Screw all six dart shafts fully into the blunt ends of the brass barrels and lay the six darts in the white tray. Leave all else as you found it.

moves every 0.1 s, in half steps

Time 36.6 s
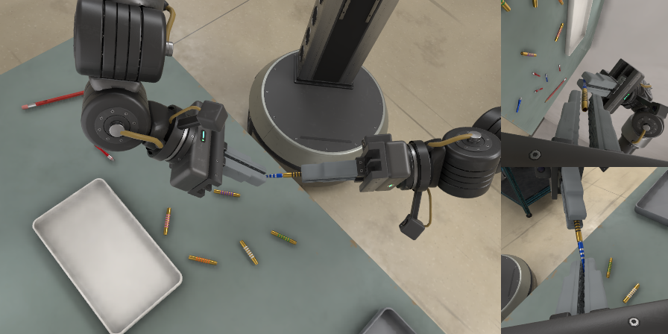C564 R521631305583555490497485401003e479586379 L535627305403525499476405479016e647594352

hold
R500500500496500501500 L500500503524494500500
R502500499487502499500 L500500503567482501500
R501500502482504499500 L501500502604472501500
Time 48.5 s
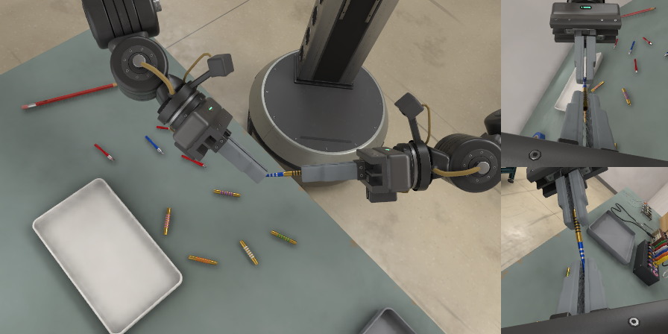C564 R522630305579534449484432429003e457605406 L535627305403525498521587544005e647614352

R502500499522496499500 L501500502377532498500
R502500499523496501500 L500500500379532497500
R500498497521496502500 L500500500382532497500
R502498499523496501500 L501500502380532498500
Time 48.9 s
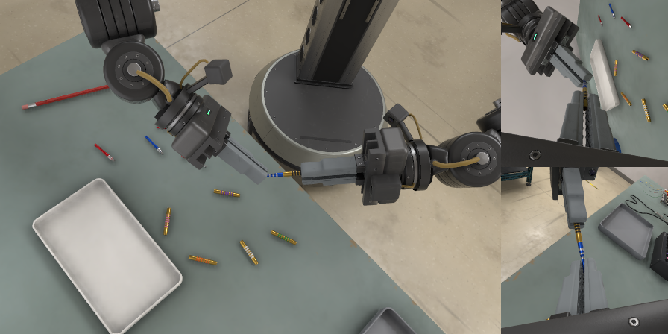C564 R522631305580542458487443419003e460602401 L535627305403525498524590463005e650609351

R502498499522494499500 L501500502380532498500
R502498499522494499500 L501500502380532498500
R502498499522494499500 L500502500380532498500
R500498500522496499500 L500502500380532498500
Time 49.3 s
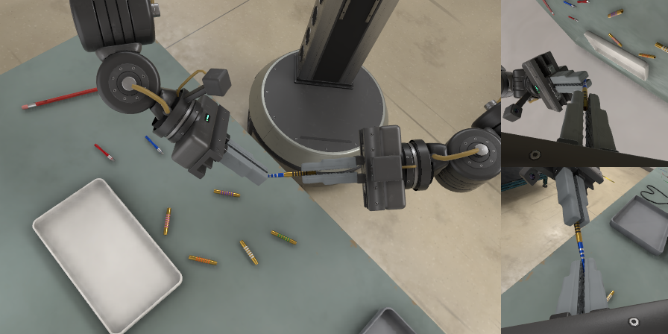C564 R522631305582548468490456411003e464597394 L535627305403525498510533406005e651604350

R500498500522496499500 L500502500380530498500
R500498500522494499500 L500502500379530497500
R500498500522494499500 L500500500380530498500
R503498500522494499500 L502500499379532497500e484468505
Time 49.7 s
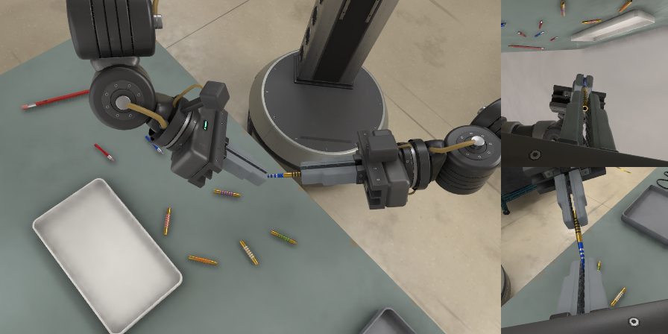C564 R522631305583552478494470405003e470592388 L535627305403525498490454412005e650599350

R501498502523494501500 L500500500380532498500
R501498502523494501500 L500498500380532498500
R500500500518496501500 L500500500406526499500
R502500499510498500500 L501500502447514499500
